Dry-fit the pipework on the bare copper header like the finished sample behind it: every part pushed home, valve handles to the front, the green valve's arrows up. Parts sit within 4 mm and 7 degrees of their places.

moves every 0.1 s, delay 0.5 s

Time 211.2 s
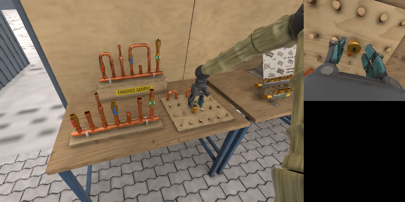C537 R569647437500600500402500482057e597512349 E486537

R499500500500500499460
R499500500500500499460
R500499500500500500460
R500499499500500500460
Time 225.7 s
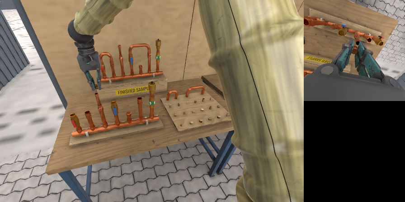C537 R429586399500600500403500474015e514481328 E486537

hold
R501500500
hold
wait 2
R500503495
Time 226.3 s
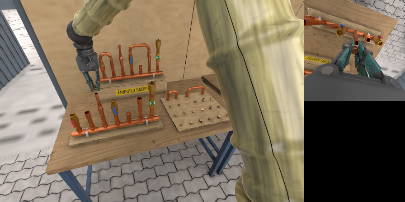C537 R428586399500600500403500474015e514480328 E486537

R500506492
R499508492
R499509495
R499509498
R500508500
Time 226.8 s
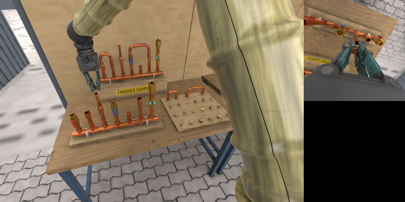C537 R429586399500600500403500474015e514480328 E486537

R500508500
R500509499
R500509499
R500508500
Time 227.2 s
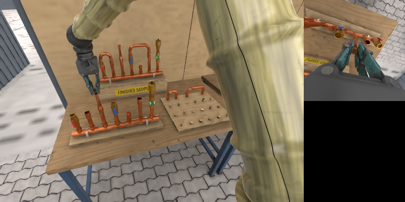C537 R428589396500600500403500474015e513480327 E486537

R500505500
hold
hold
R500500500
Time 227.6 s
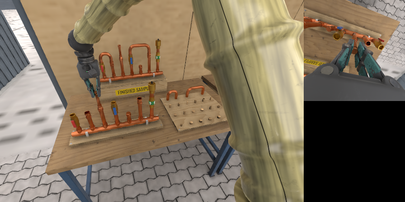C537 R428593396500600500403500474015e512481328 E486537

hold
hold
hold
R500500500500500500520
hold
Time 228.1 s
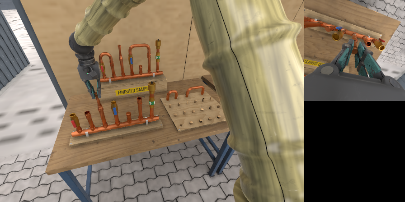C537 R428594396500600500403500474015e512482329 E486537

hold
hold
R499499500
R500496500
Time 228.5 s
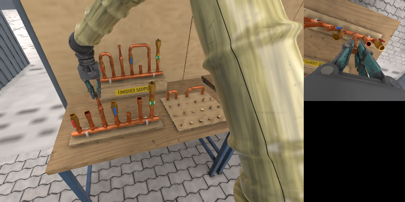C537 R429594396500600500403500474020e512481328 E486537

R501491500
R503482501
R507479505500499500500
R516486513500496500500
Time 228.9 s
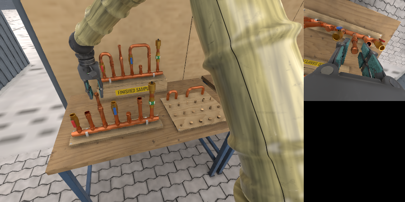C537 R429594396500600500403500474035e512482328 E486537

R527497520500491499504
R536508527500486500500
R541514531500483500500e536513526
R542517532500481500500
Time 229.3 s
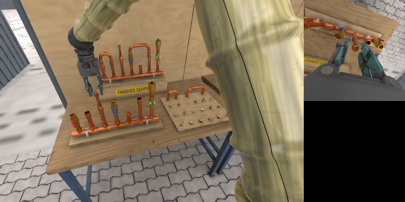C537 R430588397500600500404500473035e514480327 E486537

R542518532500481500500
R541518532500481500500
R541518532500481500500
R542519532500482500500
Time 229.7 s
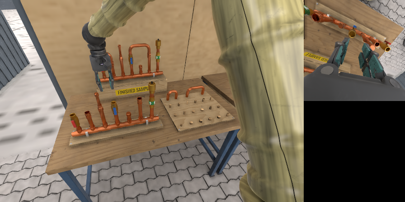C537 R444590408500600500410500456039e526482335 E486537

R542518531501482499500e533521520
R541518531501481499500e532522519
R541518531501481500500e530523518
R541519532500482500500
